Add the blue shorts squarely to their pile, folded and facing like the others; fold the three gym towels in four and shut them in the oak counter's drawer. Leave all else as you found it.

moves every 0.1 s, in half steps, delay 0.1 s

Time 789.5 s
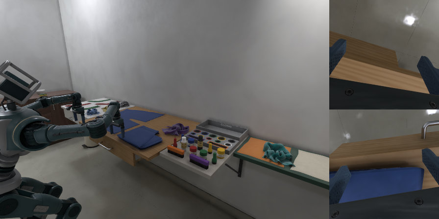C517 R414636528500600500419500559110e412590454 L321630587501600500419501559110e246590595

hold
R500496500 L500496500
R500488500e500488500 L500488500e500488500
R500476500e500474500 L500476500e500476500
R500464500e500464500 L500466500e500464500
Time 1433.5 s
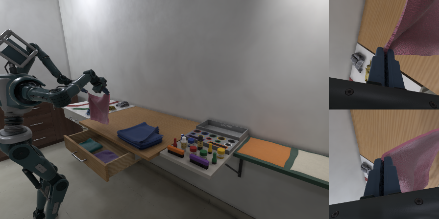C517 R391568571528571565468571437003e365551464 L326575628569557544463580453002e241485610

R501522492510522518500 L494482499514496502500e501490478
R501514494506514513500 L496490499508496501500e502494486
L500496500e501498494
hold
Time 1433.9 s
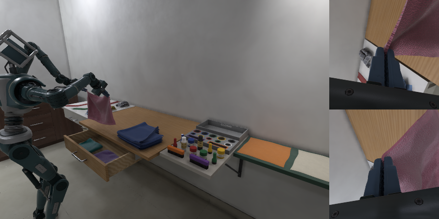C517 R391572569529570565453570446003e364551462 L325572628567555550463583458002e242483605

hold
hold
hold
hold
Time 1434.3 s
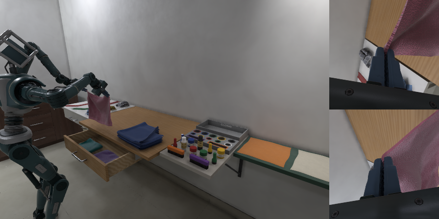C517 R391572569529570565453569446003e364551462 L325572628567555550464583458002e242483605

hold
hold
hold
hold
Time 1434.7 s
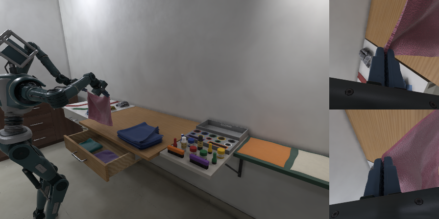C517 R391572569529570565453569446003e364551462 L325572628567555550464583458002e242483605

hold
hold
hold
hold
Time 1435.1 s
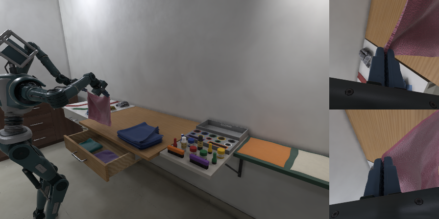C517 R391572569529570565453569446003e364551462 L325572628567555550464583458002e242483605

hold
hold
hold
hold
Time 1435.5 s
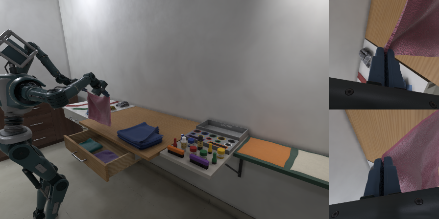C517 R391572569529570565453569446003e364551462 L325572628567555550464583458002e242483605

hold
hold
hold
R492508489 L490510488e497506518
